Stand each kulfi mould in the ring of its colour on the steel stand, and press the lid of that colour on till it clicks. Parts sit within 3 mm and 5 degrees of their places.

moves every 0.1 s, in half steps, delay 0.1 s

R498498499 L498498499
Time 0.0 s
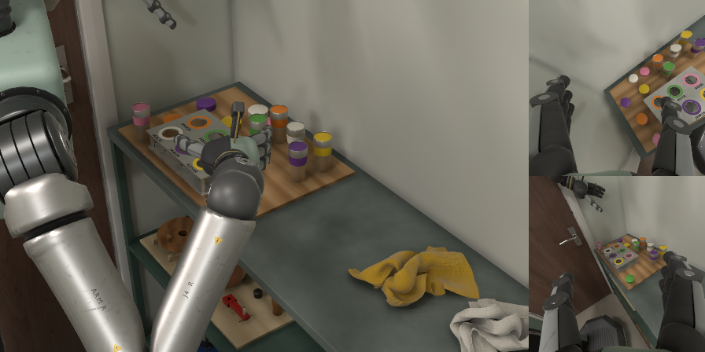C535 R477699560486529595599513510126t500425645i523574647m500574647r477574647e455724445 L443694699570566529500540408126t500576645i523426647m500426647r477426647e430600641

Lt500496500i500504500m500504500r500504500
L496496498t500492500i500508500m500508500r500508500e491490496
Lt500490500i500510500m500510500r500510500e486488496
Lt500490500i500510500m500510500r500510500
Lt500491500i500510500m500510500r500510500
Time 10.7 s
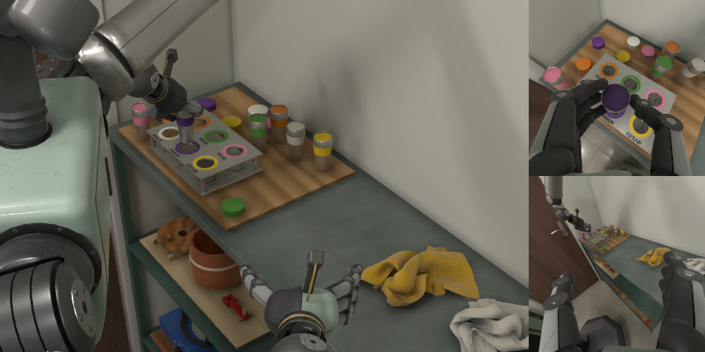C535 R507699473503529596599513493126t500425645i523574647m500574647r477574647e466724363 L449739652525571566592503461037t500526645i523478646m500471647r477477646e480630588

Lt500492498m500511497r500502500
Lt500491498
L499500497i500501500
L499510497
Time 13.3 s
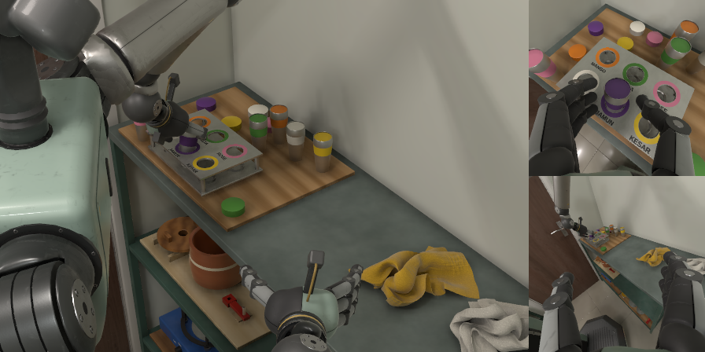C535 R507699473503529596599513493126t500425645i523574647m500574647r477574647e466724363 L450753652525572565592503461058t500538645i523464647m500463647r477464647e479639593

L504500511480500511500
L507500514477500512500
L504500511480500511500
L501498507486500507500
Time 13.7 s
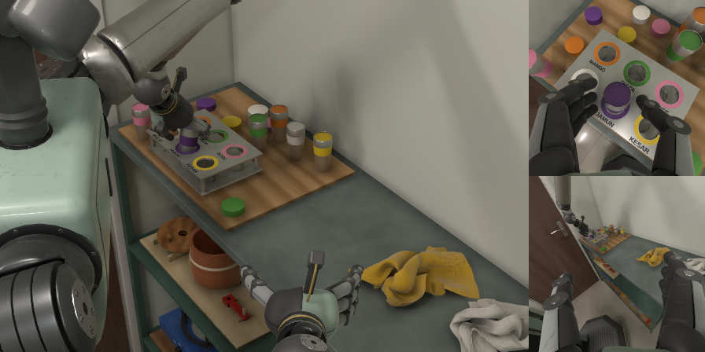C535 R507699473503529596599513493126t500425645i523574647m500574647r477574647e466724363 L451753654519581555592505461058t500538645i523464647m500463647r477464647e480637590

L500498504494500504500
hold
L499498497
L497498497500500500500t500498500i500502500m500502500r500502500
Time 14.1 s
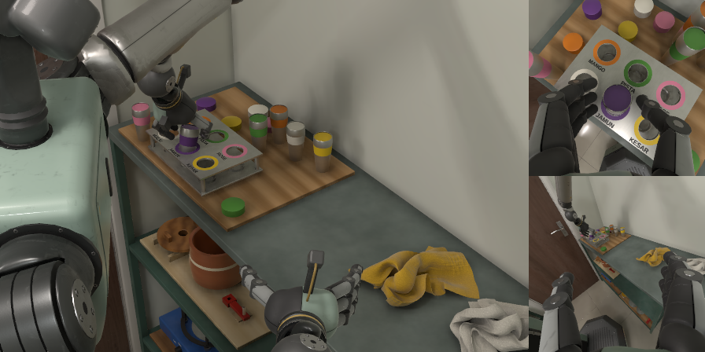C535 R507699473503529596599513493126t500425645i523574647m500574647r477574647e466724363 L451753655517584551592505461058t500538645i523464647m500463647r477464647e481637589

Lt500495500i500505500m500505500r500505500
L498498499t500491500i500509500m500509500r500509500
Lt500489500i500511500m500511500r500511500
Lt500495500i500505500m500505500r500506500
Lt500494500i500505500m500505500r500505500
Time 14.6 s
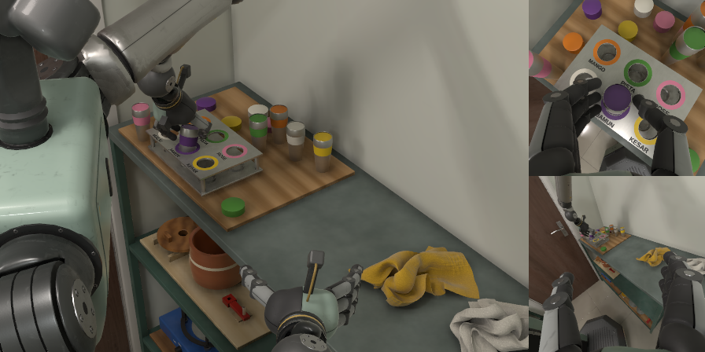C535 R507699473503529596599513493126t500425645i523574647m500574647r477574647e466724363 L451753655517584551592505461040t500530645i523473647m500472647r477473647e481637589

Lt500495498i500501499m500502499r500502499
Lt500488496i500505498m500507498r500506498
Lt500481494i500508498m500511497r500508497
Lt500484495m500512497
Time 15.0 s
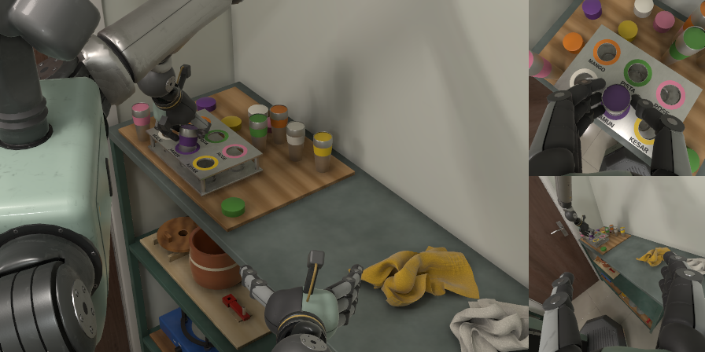C535 R507699473503529596599513493126t500425645i523574647m500574647r477574647e466724363 L451753655517584551592505461037t500526644i523477645m500472647r477477646e481637589

Lt500485495i500505499m500514496r500508498
Lt500487496
Lt500488497m500514497r500507499
L498496499t500490497i500499501m500513497r500506499
L498490499501500498500t500491498i500498501
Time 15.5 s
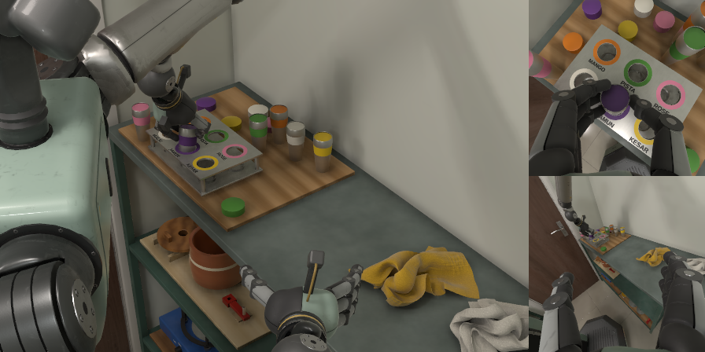C535 R507699473503529596599513493126t500425645i523574647m500574647r477574647e466724363 L451753655517584551592505461036t500525644i523483644m500471647r477477646e481637589

L500486500503500497500t500491498m500511498r500505499
L498488495512500492500t500492498
L494492489518500488500t500492498i500498500r500504499
L491496485522500486500t500493498e482508521
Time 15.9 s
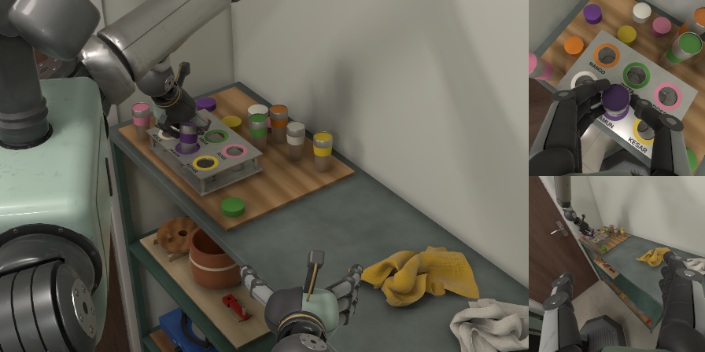C535 R507699473503529596599513493126t500425645i523574647m500574647r477574647e466724363 L451752655519582554592504461037t500526645i523481645m500472647r477477646e481636589

L491496485525500483500m500510497r500503499
L490496487524498484500
L491498490518500488500
L497504492510500493500t500492498m500510498r500504499
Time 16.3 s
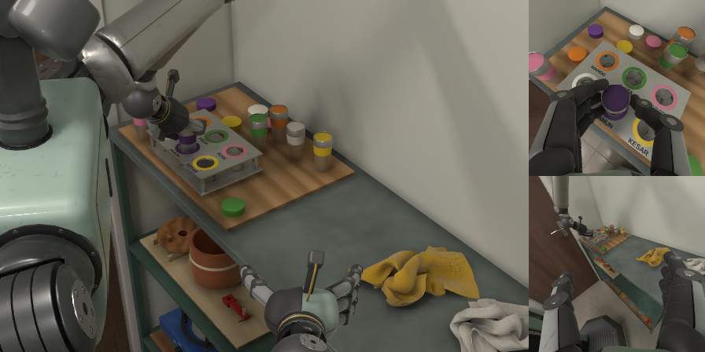C535 R507699473503529596599513493126t500425645i523574647m500574647r477574647e466724363 L450751653527569567592501462037t500526645i523480645m500472647r477477646e477639594

L497506497506500496500t500491498i500501500
L499508497
L497508497
L499504497
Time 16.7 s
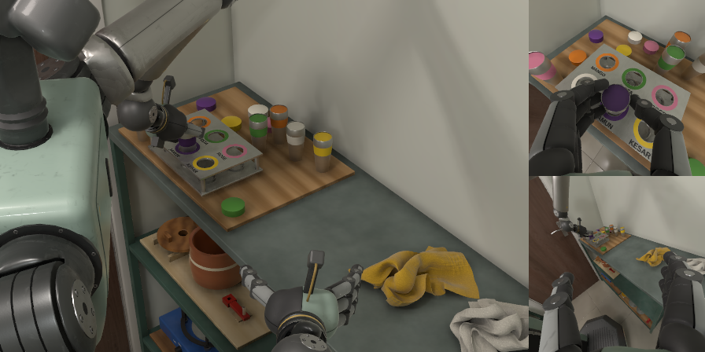C535 R507699473503529596599513493126t500425645i523574647m500574647r477574647e466724363 L450752652529564571592500462037t500526645i523480645m500472647r477477646e475642597

Lt500492498
L498498499i500499501
Lt500493498r500503499
Lt500495498i500499500m500508498
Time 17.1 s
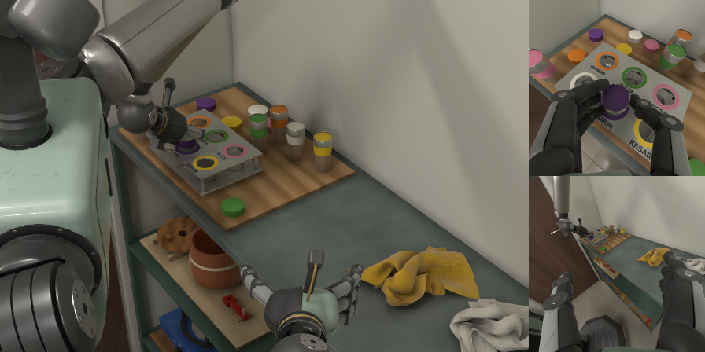C535 R507699473503529596599513493126t500425645i523574647m500574647r477574647e466724363 L450753652530564571592500462037t500526645i523480646m500472647r477477646e475643597

Lt500498500i500501500m500503500r500501500
L499496497t500501500i500501499m500499500r500499500
Li500500499
L497494497i500499500m500499500r500499500
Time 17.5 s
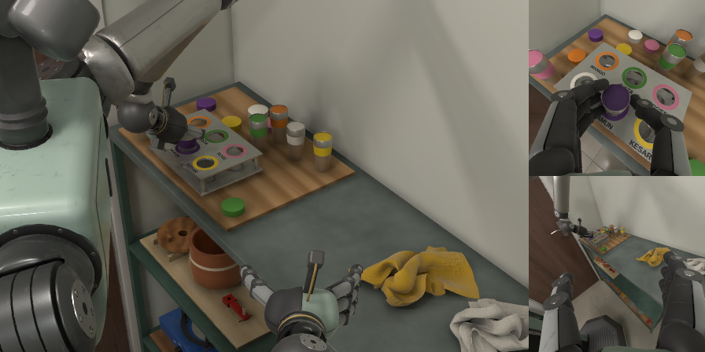C535 R507699473503529596599513493126t500425645i523574647m500574647r477574647e466724363 L450753652530564571592500462039t500527645i523480645m500470647r477476646e475643597

L496494498t500501500i500498500m500499500r500499500
L496494498t500503500i500496500m500497500r500497500
L498494499t500507500i500490501m500494500r500493500
Lt500508500i500488501m500493499r500491500
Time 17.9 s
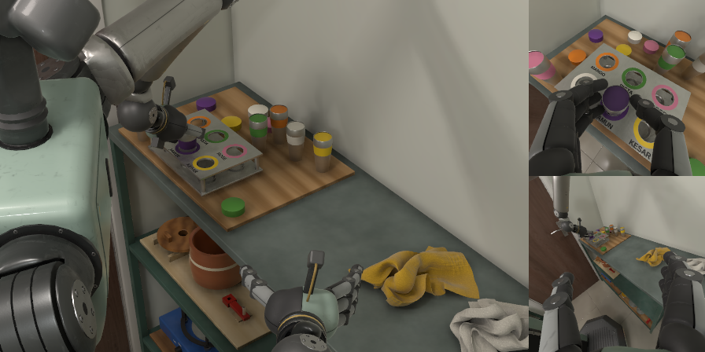C535 R507699473503529596599513493126t500425645i523574647m500574647r477574647e466724363 L450752652530564571592500462043t500529645i523477645m500468647r477474646e476642596

L498496499i500490501m500496499
L496494498i500494501m500499500
Lm500501500
Li500498500
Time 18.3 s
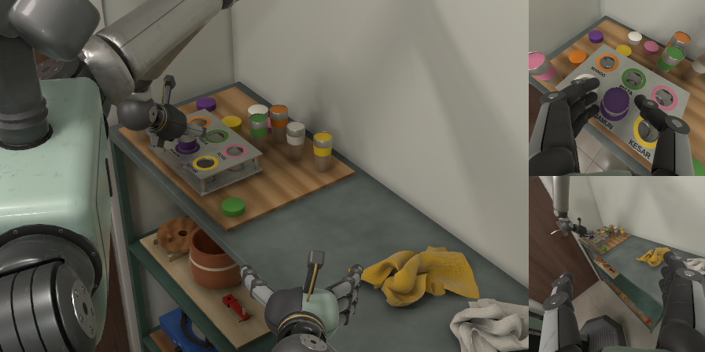C535 R507699473503529596599513493126t500425645i523574647m500574647r477574647e466724363 L449752652530564571592500462054t500536645i523466647m500464647r477466646e476642596

Lm500501500
hold
L499496497t500502500i500498500m500499500r500498500
L499478497i500498500r500497500
L502458501t500502500e507470484
L525446509497504501500
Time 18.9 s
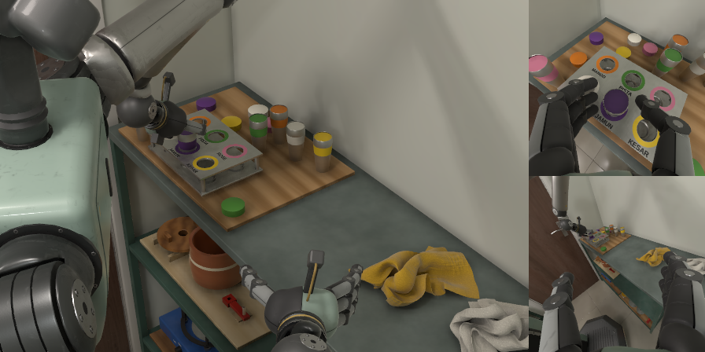C535 R507699473503530596599513493126t500425645i523574647m500574647r477574647e466724363 L450748653530564571592500462056t500537645i523464646m500464647r477464646e477639594

L549442517497508503500
L575450529497512503500
L588466532497512501500
L594480535497510501500e525478458
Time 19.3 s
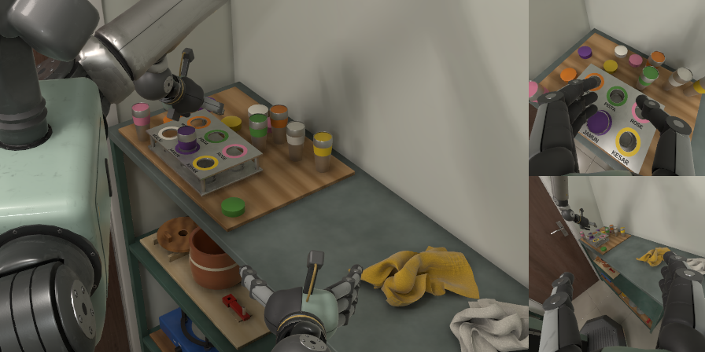C535 R507699472503529596599513493126t500425645i523574647m500574647r477574647e466724363 L462738657533566567590500456057t500538645i523464646m500464647r477463646e481632586

L593490537497510503500e518488469
L589502535495510502500e517506481
L577514529497510501500e515518491
L555522520497508501500
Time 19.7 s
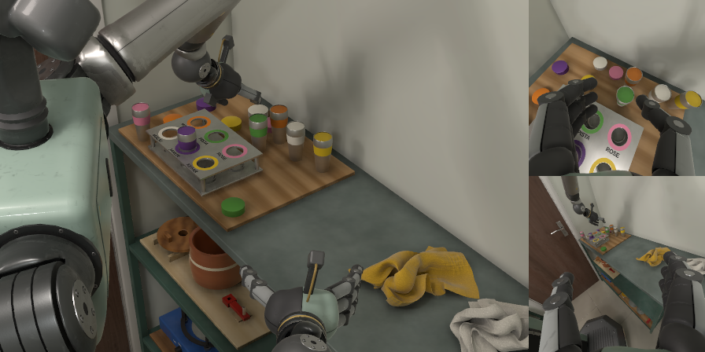C535 R507699472503529596599513493126t500425645i523574647m500574647r477574647e466724363 L482738665537569562586500449057t500538645i523464646m500464647r477463646e486630580

L526524509
L508514501500502500500
L501504498
hold
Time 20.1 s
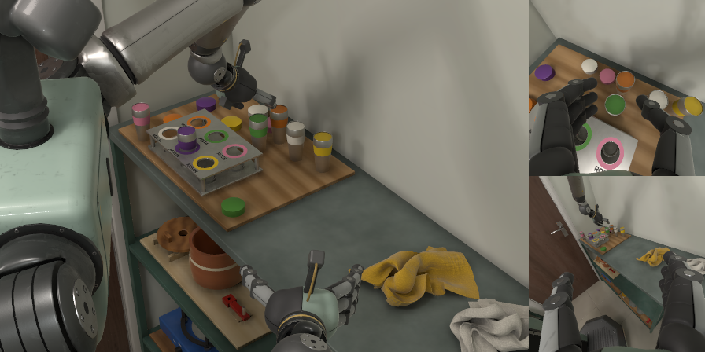C535 R507699473503530596599513493126t500425645i523574647m500574647r477574647e466724363 L488742667539570561584500446057t500538645i523464646m500464647r477463646e487634580

hold
L497508497
L497520497
L498532499
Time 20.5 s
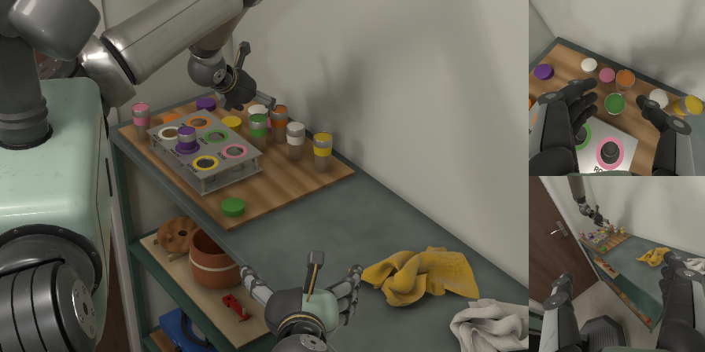C535 R507699472503529596599513493126t500425645i523574647m500574647r477574647e466724363 L488745667539570561584500446057t500538645i523464646m500464647r477463646e487636581

L498536499e498524514
L496540498
L496536498t500498500i500502500m500502500r500501500
L499526497i500501500m500501500
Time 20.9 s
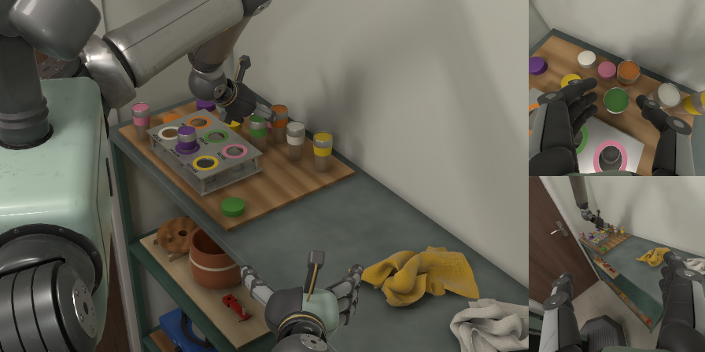C535 R507699473503529596599513493126t500425645i523574647m500574647r477574647e466724363 L488753667539570561584500446056t500538645i523464646m500464647r477463646e487641584

L499516497t500493499i500503500m500504500r500503500
L496508498t500499500i500500501m500501500r500500501
Li500501500r500501500
Lr500501500
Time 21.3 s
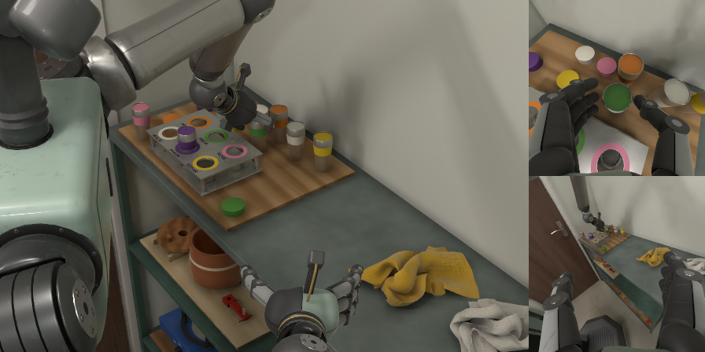C535 R507699473503529596599513493126t500425645i523574647m500574647r477574647e466724363 L488756667539570561584500446052t500535645i523465647m500466647r477465646e487644585

Lt500498500i500502500m500502500
Lt500494500i500505500m500506500r500505500
Lt500491500i500508500m500509500r500508500
Lt500495500i500505500m500505500r500510500
Lt500495500i500505500m500505500r500505500
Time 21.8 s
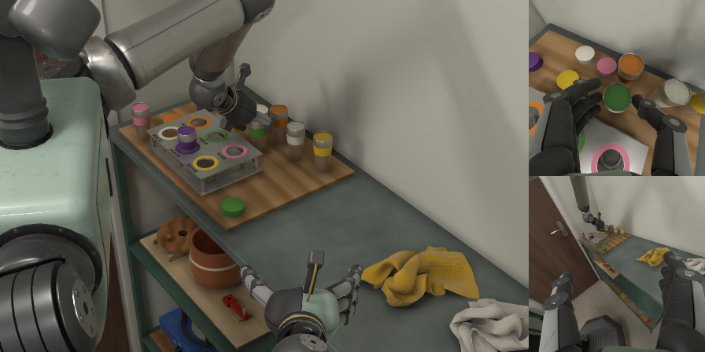C535 R507699473503529596599513493126t500425645i523574647m500574647r477574647e466724363 L488756667539570561584500446040t500530645i523471647m500472647r477470646e487644585

L499498497t500501500i500505500m500501500r500505500
Lt500489497i500505499m500506498r500503499
Lt500479493i500509498m500512497r500509498
Lt500474490i500511497m500515496r500510497
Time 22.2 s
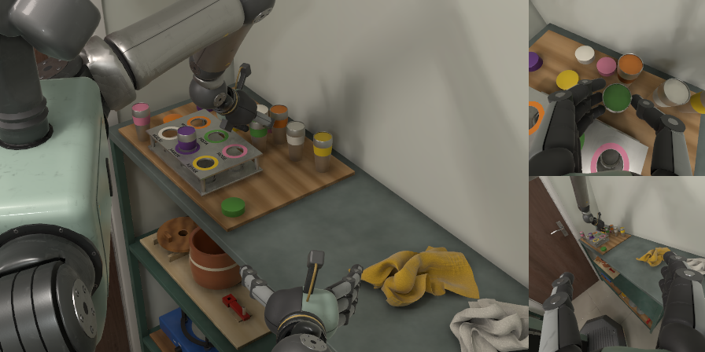C535 R507699473503529596599513493126t500425645i523574647m500574647r477574647e466724363 L488756667539570561584500446036t500526644i523478646m500471647r477477646e487644585

Lt500480493i500507498r500508498
Lt500483494m500518495r500510497
L498498499t500486496i500499500m500515496r500508498
Lt500488497i500498501m500514497r500507499
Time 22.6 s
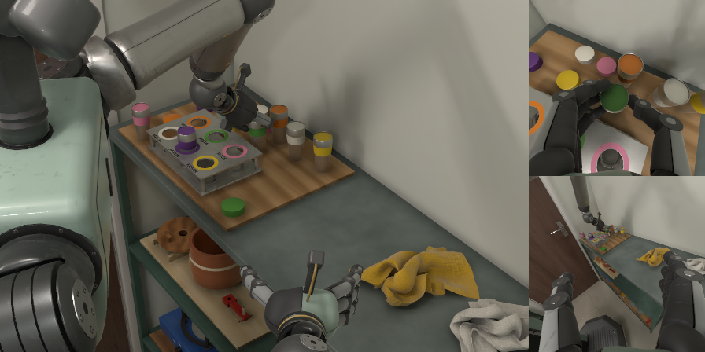C535 R507699473503529596599513493126t500425645i523574647m500574647r477574647e466724363 L488756667539569561584500446036t500524644i523483644m500470647r477477646e487644585

L498494499t500490498i500497501m500513497r500506499
L498480499500502500500t500491498i500496501m500512497r500505499
L496462498t500492498m500511498r500504499
L484440497500504500500t500493498i500497501r500503499e495462491
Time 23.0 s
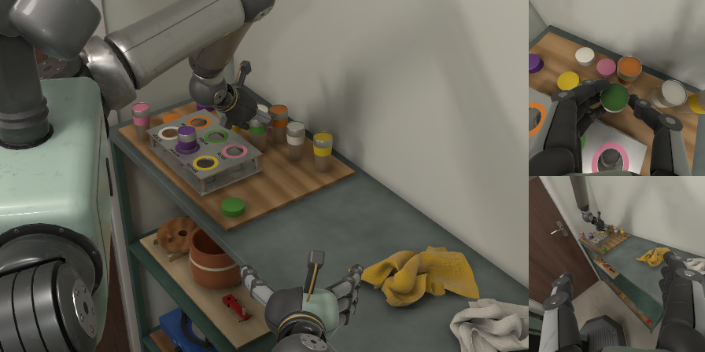C535 R507699473503530596599513493126t500425645i523574647m500574647r477574647e466724363 L488752667539570560584500445037t500525645i523480645m500470647r477477646e488641583

L468426493502508501500t500494499e486452496
L446428489501510503500t500495498m500512497r500502499
L426444489501514503500t500495499
L417468490501516503500m500509498r500501500e461496544
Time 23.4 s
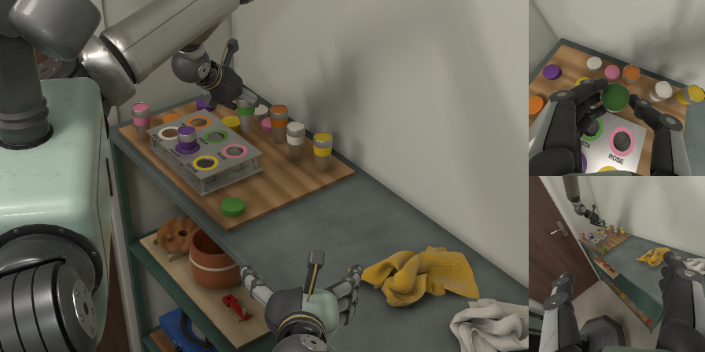C535 R507699472503529596599513493126t500425645i523574647m500574647r477574647e466724363 L478738665542570558580502439037t500526645i523478646m500471647r477478646e484633585

L422490489499514502500m500511498e456506551
L442504492500512500500t500493498
L463510495500510500500
L482508496
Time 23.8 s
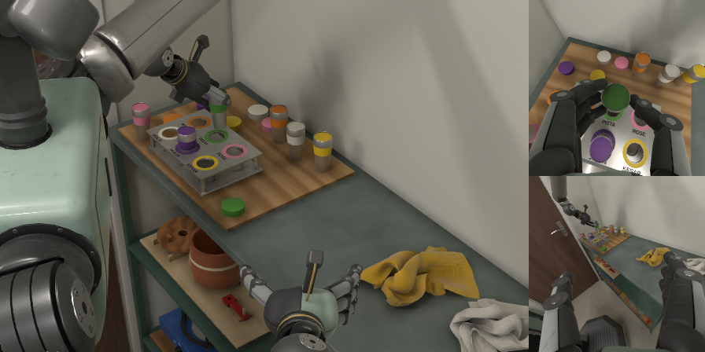C535 R507699473503530596599513493126t500425645i523574647m500574647r477574647e466724363 L465738664547571553574503432037t500526645i523478646m500472647r477478646e475636594

hold
hold
hold
L495508496499500502500
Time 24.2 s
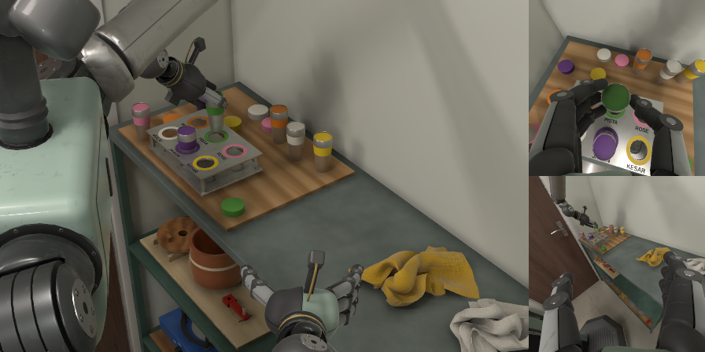C535 R507699473503529596599513493126t500425645i523574647m500574647r477574647e466724363 L465739663547571553573503432037t500526645i523478646m500471647r477478646e475636595

L496520494
L498530495
L499530497
L497530497
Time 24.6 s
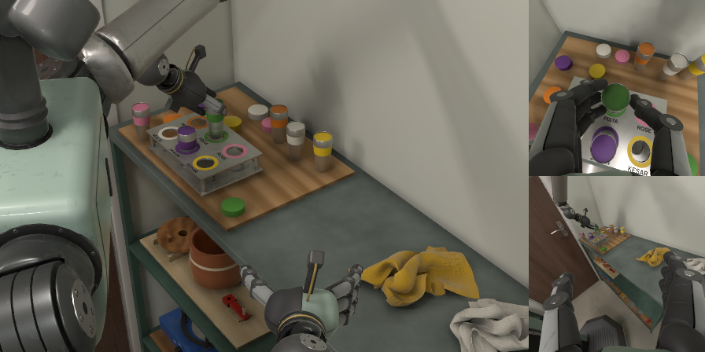C535 R507699473503530596599513493126t500425645i523574647m500574647r477574647e466724363 L465745663546571553573503432037t500526645i523478646m500471647r477478646e474640597

L497530497
L499528497
L497524497
L497516497e496506505
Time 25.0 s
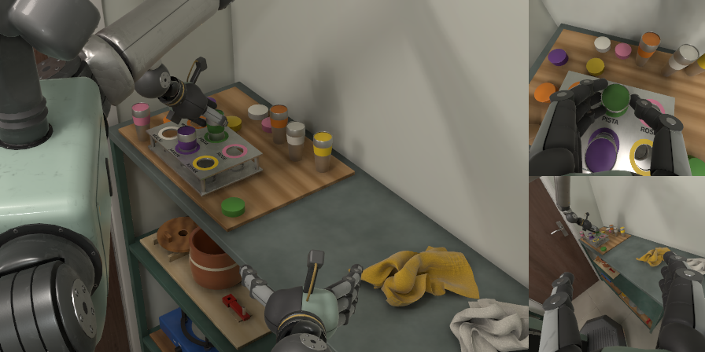C535 R507699473503530596599513493126t500425645i523574647m500574647r477574647e466724363 L464752663546571553573503432037t500526645i523478646m500471647r477478646e474644599

L499510497e497502503
L499504497e500500500
Lt500494499m500510498
hold
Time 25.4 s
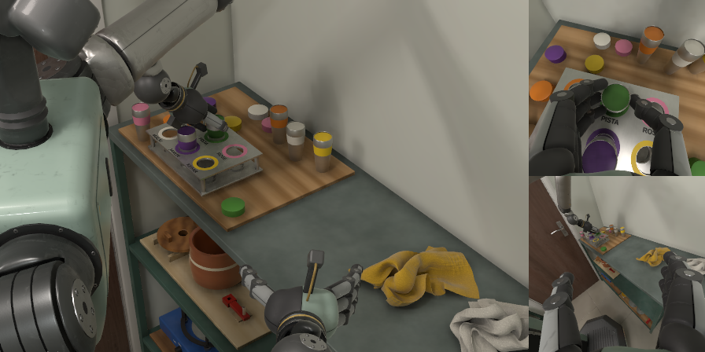C535 R507699473503530596599513493126t500425645i523574647m500574647r477574647e466724363 L464754663546571553573503432037t500526645i523478646m500471647r477478646e473645599

hold
Lt500494498r500499500
Lm500508498
hold
Lm500509498r500501500
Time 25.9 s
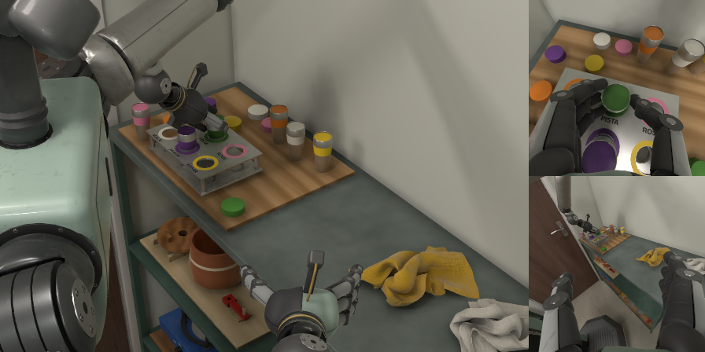C535 R507699473503530596599513493126t500425645i523574647m500574647r477574647e466724363 L464754663546571553573503432037t500526645i523478646m500472647r477477646e473645599

Lm500510498
Lt500493498i500501500m500511497r500502500
Lt500492498r500502500
Lt500494499m500509498
L497496497t500498500m500503500r500501500
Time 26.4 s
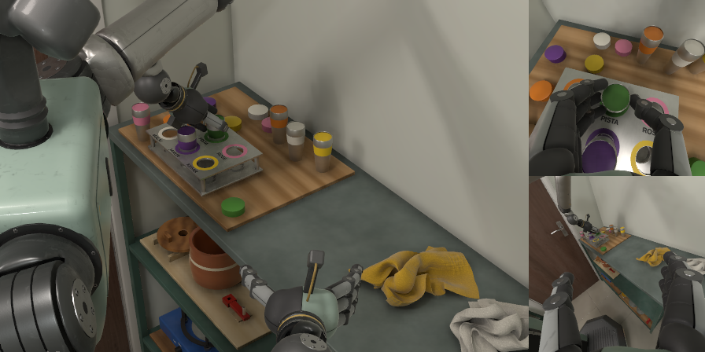C535 R507699473503529596599513493126t500425645i523574647m500574647r477574647e466724363 L464754663546571553573503432037t500526645i523479646m500472647r477478646e473645599

L497494497t500501500i500499500m500499500r500499500
Li500498500
L499494497t500501500m500499500r500498500
L499494497i500498500m500499500r500498500
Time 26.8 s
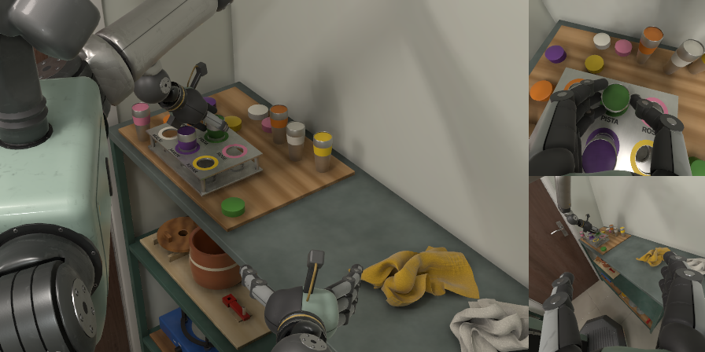C535 R507699473503529596599513493126t500425645i523574647m500574647r477574647e466724363 L464753663546571553573503432040t500528645i523478646m500470647r477477646e473644599

L499494497t500503500i500496500m500497500r500496500
Lt500506499i500491500m500494499r500492500
L498496499t500508499i500489500m500493499r500491500
Lm500496499r500493500
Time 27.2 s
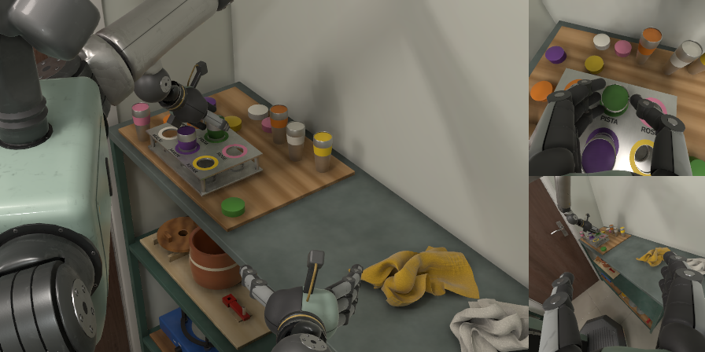C535 R507699473503529596599513493126t500425645i523574647m500574647r477574647e466724363 L465753663546571553573503432047t500531645i523472646m500466647r477471646e473644599

Lt500504500m500500499r500496500
L496494498m500502500
L497478497t500503500i500497500m500499500r500497500
L501460498502498501500r500497500
